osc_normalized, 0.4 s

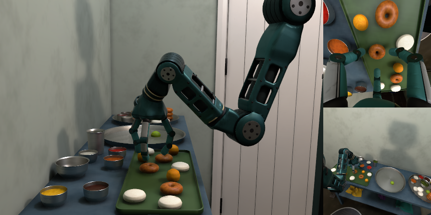R 445 53 63, 0 0 -100, -80 60 0, 66, tips 0 -41 153, 36 21 153, -36 21 152. Base. Camera 343 953 323, 8 -99 -15, -100 -8 1

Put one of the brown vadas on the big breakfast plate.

[0.001, 0.012, -0.044, 0.001, 0.000, 0.008, 0.10, 0.000, 0.000, 0.000, 0.000, 0.000, 0.000, 0.000, 0.000, 0.000, 0.000, 0.000, 0.000]
